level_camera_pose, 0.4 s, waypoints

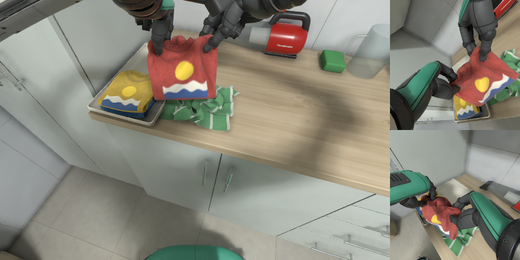R 27 208 384, -55 82 -16, -23 3 97, 4, tips 17 40 123, 23 59 125, 7 58 125, -10 43 56, -22 41 51. L -75 211 381, -19 96 20, -16 17 -97, 1, tips 16 -41 123, 24 -57 126, 7 -56 124, -10 -43 56, -22 -41 51. Base. Head 0 46. Camera 1293, 0 80 60, 100 0 0
R507552346445582484477503597004t500500500i500500500m500500500r500500500l500500500 L481553345481596520484517403001t500500500i500500500m500500500r500500500l500500500 B500500500 E500500

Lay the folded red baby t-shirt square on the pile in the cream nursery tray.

R507552346445582484477503597000t501519492i499491497m499491496l501499501 L482553345480596520484517403000t501482492i497513495m499509496r499500500l501501501 B520549550
